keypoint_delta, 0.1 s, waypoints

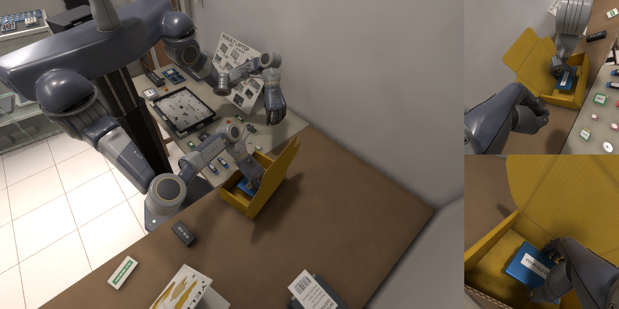R 73 751 468, -1 100 0, 78 1 -62, 73, tips 15 4 124, 21 92 125, 4 92 125, -12 92 121, -28 89 109. L 141 620 665, 2 99 -14, -11 14 98, 0, tips 14 -40 124, 21 -49 125, 4 -49 125, -12 -51 122, -28 -53 109. Base. Camera 805, -1 78 62, 100 2 0

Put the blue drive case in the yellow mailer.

R500516501512500491489499508t501516500i500491501m500493500r500498500l500500500 L500500500500500501500500501t501497499i500498500m500500500r500499500l500500500 B500500499
